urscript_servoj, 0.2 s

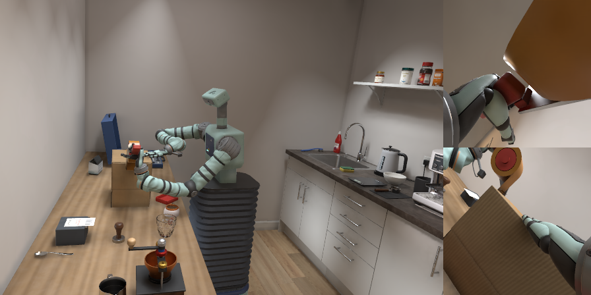R joints 75 39 -74 134 50 -115 127, 432 -1 203, 44 13 -89, 86 23 46, 23, tips 41 89 63, 23 120 81, 4 129 86. L joints 43 -1 39 83 162 -60 -128, 591 329 392, 84 -2 54, 54 0 -84, 13, tips -24 -1 94, 15 -26 66, 4 -27 66. Torso joints 266. Base. Camera 634 1809 733, -31 -92 -21, -95 30 9
servoj([1.3169, 0.6861, -1.2888, 2.3396, 0.8675, -2.0036, 2.2249]) # right
rq_move(182) # right
set_thumb([0.041, 0.089, 0.063]) # right
set_index([0.023, 0.120, 0.081]) # right
set_middle([0.004, 0.129, 0.086]) # right
servoj([0.7562, -0.0219, 0.6819, 1.4548, 2.8218, -1.0467, -2.2279]) # left
rq_move(214) # left
set_thumb([-0.024, -0.001, 0.094]) # left
set_index([0.015, -0.026, 0.066]) # left
set_middle([0.004, -0.027, 0.066]) # left
set_torso([0.266])
set_base([0.000, 0.000, 0.0000])

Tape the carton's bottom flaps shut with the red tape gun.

servoj([1.3185, 0.6874, -1.2877, 2.3237, 0.9026, -1.9824, 2.2101]) # right
rq_move(229) # right
set_thumb([0.041, 0.088, 0.062]) # right
set_index([0.023, 0.110, 0.091]) # right
set_middle([0.004, 0.116, 0.098]) # right
servoj([0.7661, -0.0600, 0.6854, 1.4737, 2.8137, -1.0236, -2.2472]) # left
rq_move(212) # left
set_index([0.016, -0.028, 0.063]) # left
set_middle([0.004, -0.027, 0.059]) # left
set_base([0.000, 0.000, 0.0002])
